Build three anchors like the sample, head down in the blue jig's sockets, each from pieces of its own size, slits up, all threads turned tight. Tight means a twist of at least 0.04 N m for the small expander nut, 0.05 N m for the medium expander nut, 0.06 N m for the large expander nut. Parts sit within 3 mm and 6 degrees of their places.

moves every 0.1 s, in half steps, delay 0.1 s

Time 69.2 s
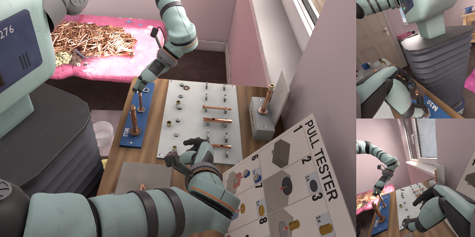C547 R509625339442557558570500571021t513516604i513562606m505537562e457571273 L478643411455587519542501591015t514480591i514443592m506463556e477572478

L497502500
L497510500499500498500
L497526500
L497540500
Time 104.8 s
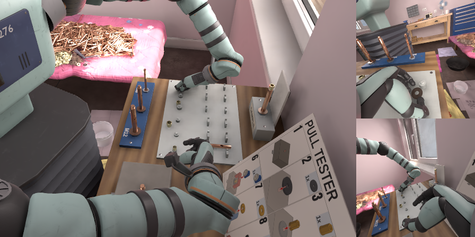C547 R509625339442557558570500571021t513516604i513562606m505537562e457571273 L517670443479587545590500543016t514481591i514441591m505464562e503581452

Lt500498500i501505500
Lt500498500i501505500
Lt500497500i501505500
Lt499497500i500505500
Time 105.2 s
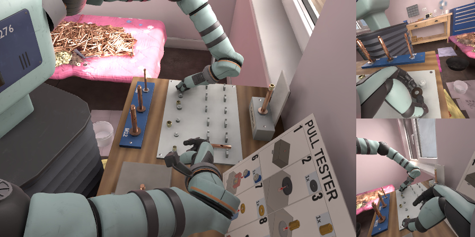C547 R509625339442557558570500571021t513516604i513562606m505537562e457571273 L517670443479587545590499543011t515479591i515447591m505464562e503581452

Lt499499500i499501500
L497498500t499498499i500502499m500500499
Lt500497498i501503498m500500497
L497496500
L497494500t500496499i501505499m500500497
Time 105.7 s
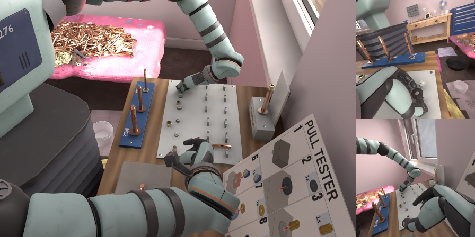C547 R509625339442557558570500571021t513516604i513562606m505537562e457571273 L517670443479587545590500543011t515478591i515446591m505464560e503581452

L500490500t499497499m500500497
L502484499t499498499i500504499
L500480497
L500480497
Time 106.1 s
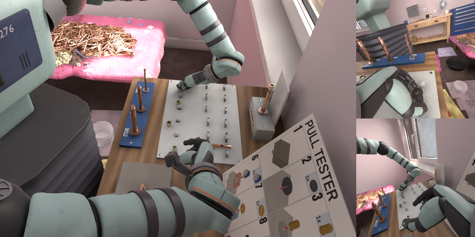C547 R509625339442557558570500571021t513516604i513562606m505537562e457571273 L518668443479587545590499543010t515478591i515446592m505464557e503579452

L500482500
L498484501
hold
hold
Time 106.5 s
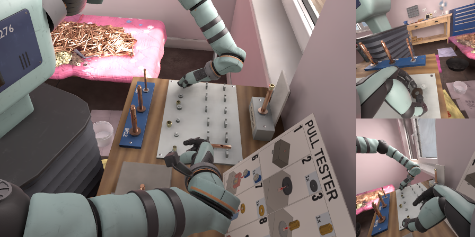C547 R509625339442557558570500571021t513516604i513562606m505537562e457571273 L518665444479587545590499543010t515478591i515446592m505464557e502577453

hold
L485482496501492502500
L471466494501484502500
L451448491500472500500
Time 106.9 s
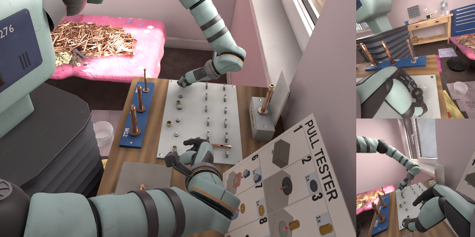C547 R509625339441557558570500571021t513516604i513562606m505537562e457571273 L516663443477586545589500546010t515478591i515446592m505464557e501575456

L430434489500460500500
L416428486498450501500
L411432485498444501500i501505498
L410442484500444503500i501505497m500499499
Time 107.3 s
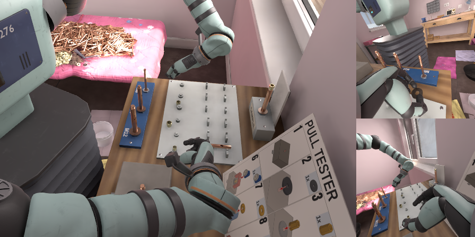C547 R509625339441557558570500571021t513516604i513562606m505537562e457571273 L501649440465587535570499571010t515478591i515446592m505464557e488561470

L410456484498446504500t500497498
L425476488497454502500m500499498
L444492491498464501500
L467500494500478503500
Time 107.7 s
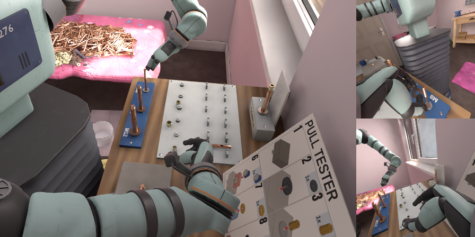C547 R509625339441557558570500571021t513516604i513562606m505537562e457571273 L483642437454587520540500592011t515478591i515446592m505462555e475551476

L483504497500490503500m500500499
Lt500498499i501504498
Lm500501501
Lt499499499
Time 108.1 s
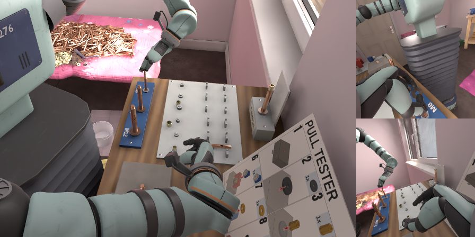C547 R509625339441557558570500571021t513516604i513562606m505537562e457571273 L480643436452586516534501594011t515478591i515446592m505462554e474551477

Lm500500502
L497498500
hold
L497500500500500497500
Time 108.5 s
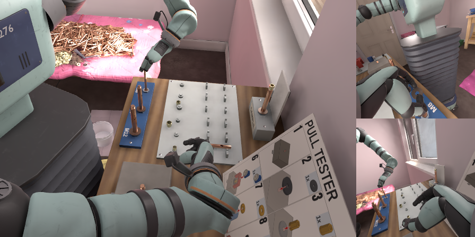C547 R509625339442557558570500571021t513516604i513562606m505537562e457571273 L480643436451586516534501594011t515478591i515447592m505463556e474551477

L497502500
L497502500500500497500
L499502498
L497502500
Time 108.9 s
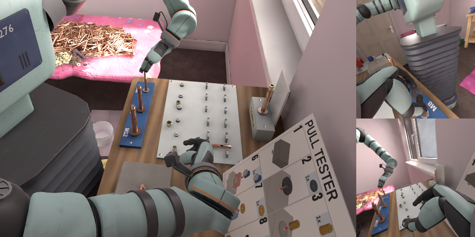C547 R509625339441557558570500571021t513516604i513562606m505537562e457571273 L480644436453587516534500594011t514478591i515447592m505463557e474551477

L497504500
L497504500
L497502500
L497502500
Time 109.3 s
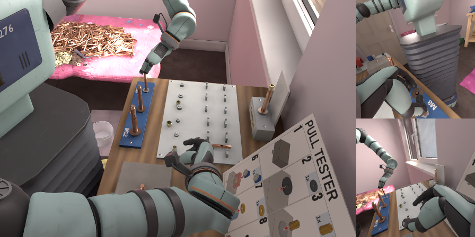C547 R509625339442557558570500571021t513516604i513562606m505537562e457571273 L480646436453587516534500594011t514478591i515447592m505463557e475552476

hold
hold
hold
L498502497503500498500
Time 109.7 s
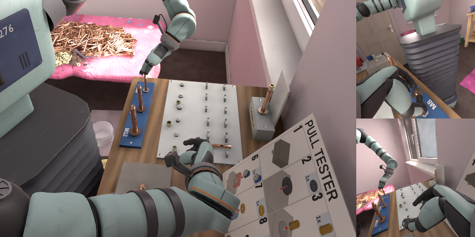C547 R509625339442557558570500571021t513516604i513562606m505537562e457571273 L480646436453587516534500594011t514478591i515447592m505463557e475552476

L498510497
L499522498503500498500
L497536500506500498500
L497548500
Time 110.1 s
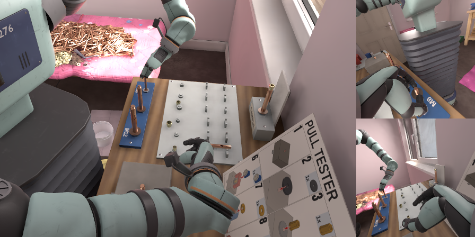C547 R509625339442557558570500571021t513516604i513562606m505537562e457571273 L480652436454587519534497594011t514478591i515447592m505463557e478555476

L497554500
L497552500
L497546500t500498499i500504499e525536487
L498532497t500497499e519526489
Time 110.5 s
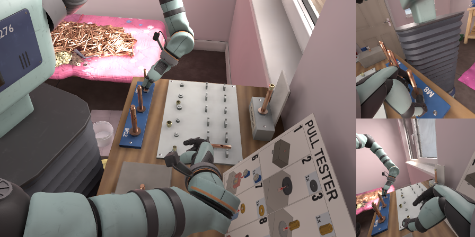C547 R509625339442557558570500571021t513516604i513562606m505537562e457571273 L480664436454586520533496594011t514478591i515447592m505463557e483564474

L498520497t501497498m500500499e511518492
L497510500e506510495
Lt500498498
L497498500m500500501
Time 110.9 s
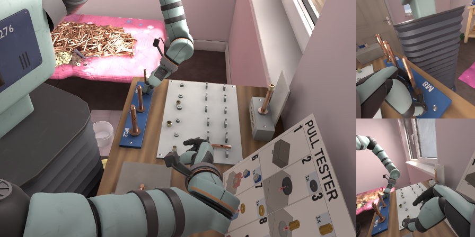C547 R509625339442557558570500571021t513516604i513562606m505537562e457571273 L480667436454587520534496594011t516477591i515446592m505463556e485566473

hold
Li501504498
hold
Lt499499500i500503499
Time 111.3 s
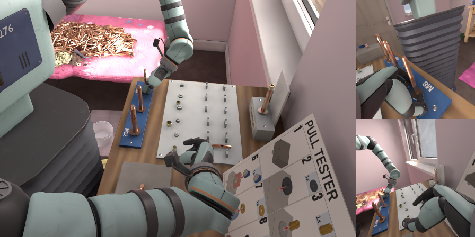C547 R509625339442557558570500571021t513516604i513562606m505537562e457571273 L480667436454587520534496594011t516477591i515446592m505463557e485566473

L497498500500504500500t500499500i500501500
L497498500500506500500t500501500i500499500
L497498500500506500500t500502500i500498500
L497496500500508500500t500503500i500497500
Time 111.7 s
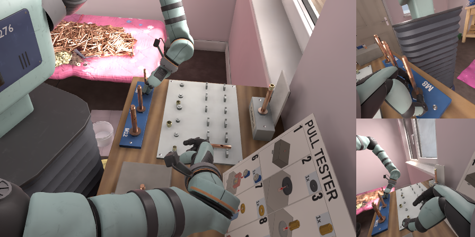C547 R509625339442557558570500571021t513516604i513562606m505537562e457571273 L480667436455587521537496593012t515478591i515446592m505463557e485567472

L499496498500508500500t499504500i499495500m500500501
L499496498499508498500t499507501i499492500m500501503
L500490497t499504500m500501504
L506484495t499502499m500500504
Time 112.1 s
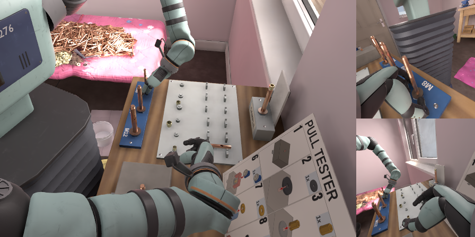C547 R509625339441557558570500571021t513516604i513562606m505537562e457571273 L481667436456587523542497591022t514485592i514438592m505464559e486566472

L522472486i500499499
L538462478
L552466460500496497500m500500501
L562474443499492496500
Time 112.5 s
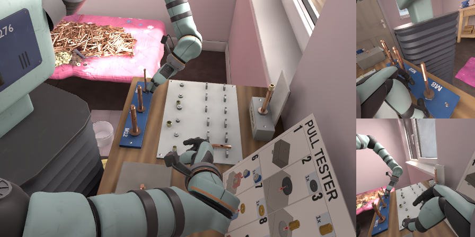C547 R509625339442557558570500571021t513516604i513562606m505537562e457571273 L489661431457587523541496591022t514485590i514437591m505463562e487565471

L569486428497488495500
L571496417495486494500
L570500413496486491500
L570502413496484488500e542522452
